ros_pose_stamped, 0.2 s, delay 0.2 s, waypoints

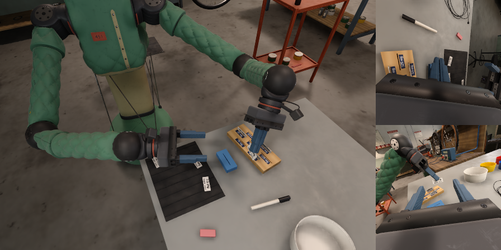R 913 239 171, 26 96 -5, 97 -26 0, 70. L 938 398 127, 47 -44 -76, -6 -88 47, 0. Camera 1269 130 691, -64 13 -75, 26 96 -5
right_pose: {position: {x: 0.9134, y: 0.2394, z: 0.1710}, orientation: {x: -0.576, y: -0.440, z: -0.546, w: 0.420}}
right_gripper: {position: 0.0701}
left_pose: {position: {x: 0.9381, y: 0.3980, z: 0.1268}, orientation: {x: 0.938, y: 0.032, z: 0.244, w: 0.242}}
left_gripper: {position: 0.0002}

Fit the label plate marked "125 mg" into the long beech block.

right_pose: {position: {x: 0.9093, y: 0.2240, z: 0.1730}, orientation: {x: -0.579, y: -0.438, z: -0.544, w: 0.420}}
left_pose: {position: {x: 0.9266, y: 0.4323, z: 0.1068}, orientation: {x: 0.956, y: 0.081, z: 0.262, w: 0.105}}
left_gripper: {position: 0.0001}
